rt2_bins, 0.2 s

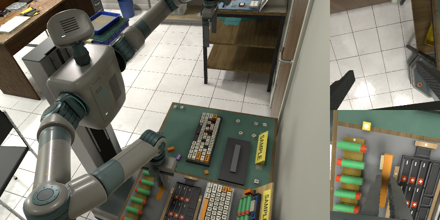R 458 -245 68, 0 -1 -100, 100 6 0, 15. L 444 505 268, 0 0 -100, 0 -100 0, 128. Base. Camera 768 -665 972, -35 62 -70, 92 38 -13

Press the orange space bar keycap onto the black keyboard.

0 133 164 128 129 127 126 232 128 128 128 128 128 128 0 128 128 128
